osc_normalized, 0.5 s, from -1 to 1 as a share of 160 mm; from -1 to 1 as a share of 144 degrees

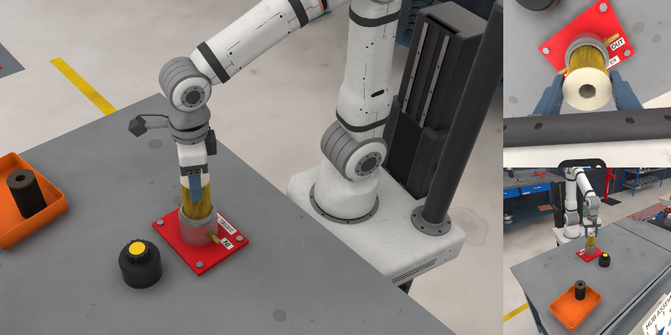R 425 -17 158, 1 -1 -100, -28 -96 0, 55. Base. Camera 641 642 846, -33 -65 -69, -89 46 0

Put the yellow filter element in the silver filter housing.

[0.003, 0.001, -0.266, -0.001, -0.002, 0.000, 0.17, 0.000, 0.000, 0.000]
